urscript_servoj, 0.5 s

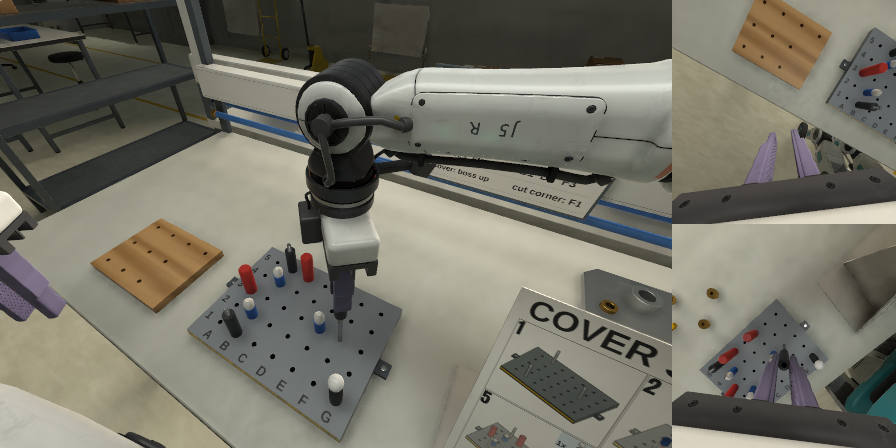R joints 107 -7 -96 83 -72 84 -33, 371 112 152, 0 0 -100, -86 -51 0, 19. L joints 84 121 -69 132 103 -99 41, 200 470 163, 0 0 -100, 47 -88 0, 27. Torso joints 374. Base. Camera 148 31 500, 69 27 -67, 37 -93 0
servoj([1.8648, -0.1151, -1.6766, 1.4559, -1.2604, 1.4731, -0.5713]) # right
rq_move(218) # right
servoj([1.4595, 2.1181, -1.2129, 2.3075, 1.7942, -1.7217, 0.7120]) # left
rq_move(202) # left
set_torso([0.374])
set_base([0.000, 0.000, 0.0000])

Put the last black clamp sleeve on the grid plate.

servoj([1.8521, -0.1154, -1.6882, 1.4628, -1.2724, 1.4597, -0.5668]) # right
rq_move(254) # right
set_base([0.000, 0.000, 0.0004])
